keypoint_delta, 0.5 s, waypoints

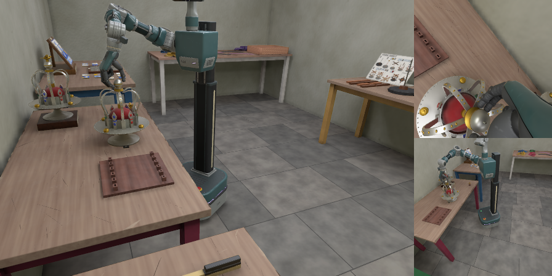R -403 286 1262, 30 93 23, -74 38 -56, 43, tips 15 18 124, 24 76 125, 7 76 126, -10 40 65, -21 39 59. Base. Camera 1308, 1 40 92, 100 -3 0

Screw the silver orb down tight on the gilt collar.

R545500482358500557470500511t500500500i500500500m500500500r500500500l500500500 B500501500
